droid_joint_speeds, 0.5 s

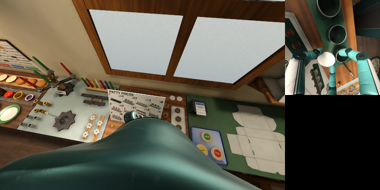R joints -31 -16 128 -33 -112 -119, 232 51 85, -27 0 -96, -66 73 19, 51, tips 0 -36 152, 25 14 150, -32 19 153. Torso joints 779. Base. Camera 98 12 838, 50 9 -86, 17 -99 0

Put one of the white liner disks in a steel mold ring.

[-0.83, -0.37, 0.49, -0.20, 0.07, 0.28, 0.74, 0.000, 0.003, -0.002, -0.004, -0.002, -0.002, 0.005, -0.001, -0.003, 0.000, 0.000, 0.000, 0.000]
